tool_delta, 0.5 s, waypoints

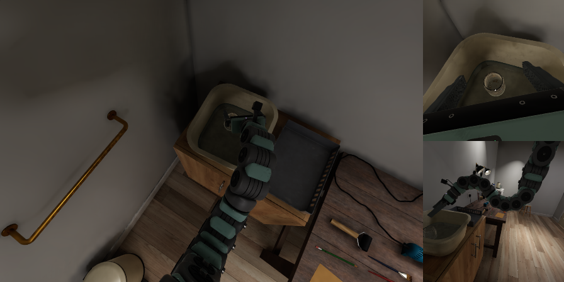R 115 719 400, -6 68 73, 100 0 8, 110. Base. Camera 1728, 0 93 36, 100 0 0

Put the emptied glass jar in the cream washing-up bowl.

done
